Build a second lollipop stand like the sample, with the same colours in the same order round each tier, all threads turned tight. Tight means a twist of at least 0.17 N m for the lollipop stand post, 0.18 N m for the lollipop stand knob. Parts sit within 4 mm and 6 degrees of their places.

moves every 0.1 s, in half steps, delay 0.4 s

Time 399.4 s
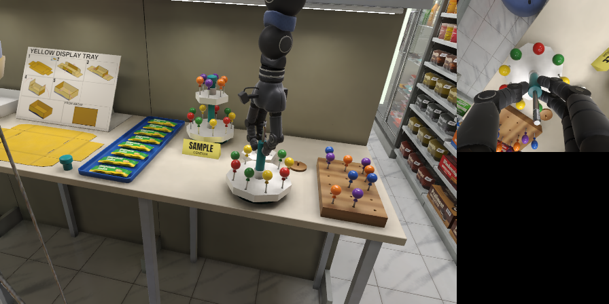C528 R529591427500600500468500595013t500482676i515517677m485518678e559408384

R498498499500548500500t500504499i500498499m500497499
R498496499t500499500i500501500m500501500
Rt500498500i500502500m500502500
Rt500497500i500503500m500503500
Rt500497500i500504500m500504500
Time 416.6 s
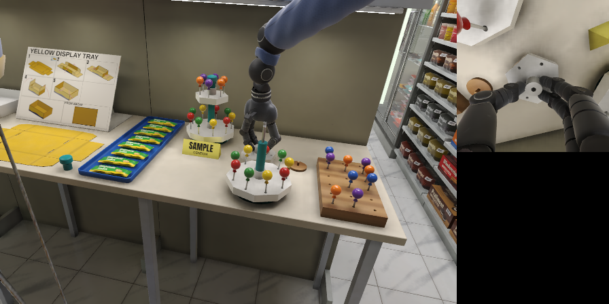C528 R535615476510599512422500563022t500476676i515521678m485521678e567479378

R478460490500498500500i500478491
R460476486498488499500
R448492480497476501500
R450488481497470501500
R464470488496468501500
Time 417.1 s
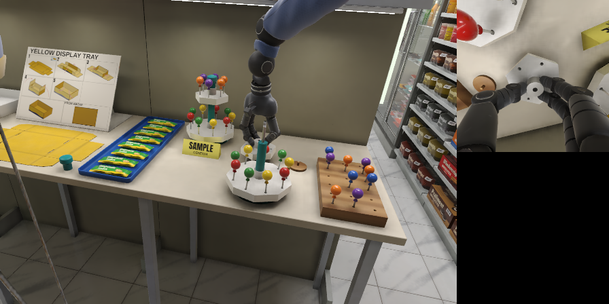C528 R533609476510599512422500563018t500480675i515521678m485520677e567471380

R480456495496466501500
R494450500497466501500
R501444503497464501500e490390535
R506436500497456501500e486398523
R513428500497446501500e483386518
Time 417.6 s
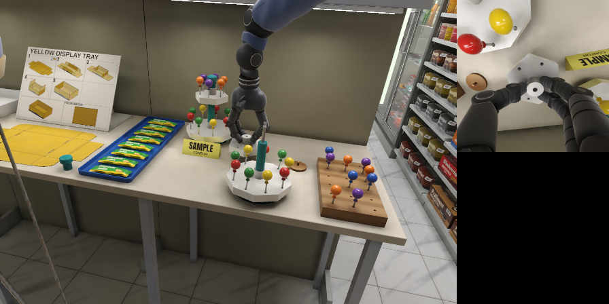C528 R523604472507599511410501543018t500480675i515521677m485520677e568466382

R515424499497442501500e477380517
R515424499497440503500e475390512
R514426496497438503500e473400505
R515424493499438502500e473406497
R510426482501440503500e471408492
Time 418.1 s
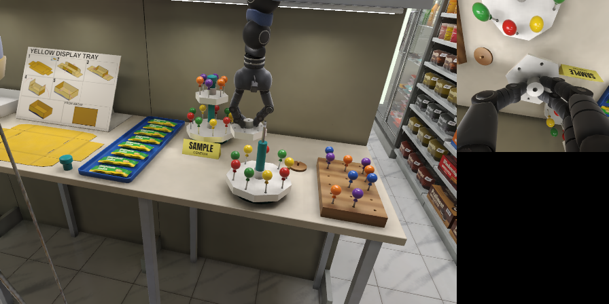C528 R525587473501599511400502498018t500480675i515521677m485520677e563429392

R506428470501440503500
R494442451501440503500
R484460435503440503500
R478476423503444503500t500525489
R480482423505450504500e490464467
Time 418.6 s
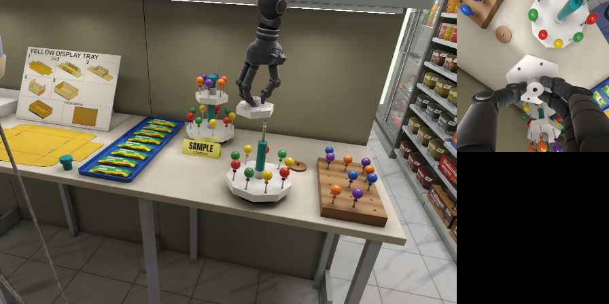C528 R528568469494599508417499445018t500480675i515521677m485520677e555401390

R489474433503462503500e492468461
R499460447501474503500
R507466467500488500500
R506482483500496500500
R504494493
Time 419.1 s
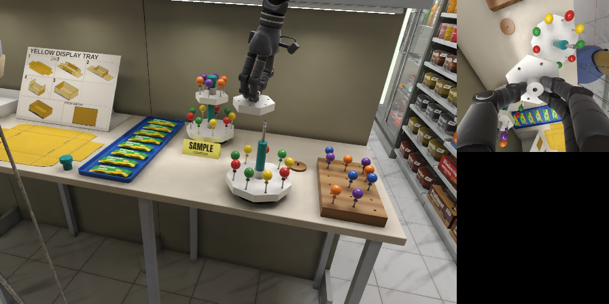C528 R524562453488599507449500414018t500480675i515521678m485520677e550388384

hold
R501496496
R499496496
hold
hold
